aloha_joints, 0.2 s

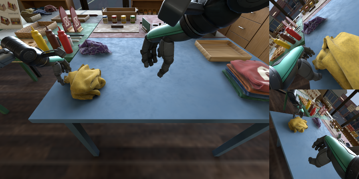R joints 131 53 -91 125 86 -66 43, 472 -55 195, 6 4 -100, 82 57 7, 36, tips 15 21 124, 21 73 125, 4 72 126, -12 73 121, -28 74 109. L joints 79 64 -60 95 57 -64 37, 640 337 28, 3 0 -100, -100 -8 -3, 75, tips 15 -2 124, 21 -92 125, 4 -92 125, -13 -92 122, -28 -93 107. Torso joints 141. Base. Head 0 30. Camera 205 0 378, 70 0 -71, 0 -100 0
[1.371, 1.115, -1.054, 1.666, 1.001, -1.114, 0.640, 0.78, 0.015, -0.002, 0.124, 0.021, -0.092, 0.125, 0.004, -0.092, 0.125, -0.013, -0.092, 0.122, -0.028, -0.093, 0.107, 2.281, 0.928, -1.584, 2.189, 1.509, -1.144, 0.756, 0.38, 0.015, 0.021, 0.124, 0.021, 0.073, 0.125, 0.004, 0.072, 0.126, -0.012, 0.073, 0.121, -0.028, 0.074, 0.109, 0.141, 0.000, 0.000, 0.000, -0.001, 0.525]

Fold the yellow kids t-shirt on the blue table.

[1.352, 1.113, -1.059, 1.662, 0.988, -1.092, 0.645, 0.78, 0.015, -0.001, 0.124, 0.021, -0.092, 0.125, 0.004, -0.093, 0.125, -0.013, -0.092, 0.122, -0.028, -0.093, 0.107, 2.281, 0.928, -1.584, 2.189, 1.509, -1.144, 0.756, 0.37, 0.015, 0.021, 0.124, 0.021, 0.072, 0.125, 0.004, 0.072, 0.126, -0.012, 0.073, 0.121, -0.028, 0.075, 0.109, 0.141, 0.000, 0.000, 0.000, -0.003, 0.525]
